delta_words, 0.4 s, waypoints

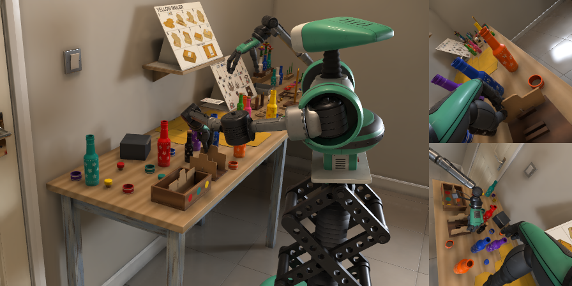R 146 435 1956, 1 100 0, -96 1 -29, 96, tips 15 -12 123, 21 106 124, 4 106 125, -13 107 122, -28 104 102. L 6 741 1820, 4 100 8, -45 8 -89, 0, tips 15 -40 123, 24 -52 126, 7 -52 124, -10 -40 63, -21 -39 57. Base. Camera 822, 2 36 93, 100 -5 0

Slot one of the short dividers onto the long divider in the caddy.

R right 0t500500500i500500500r500500500 L left 14 up 78 near 30 tipaway 0t506464480i494521489m497516491r500500496l500499496
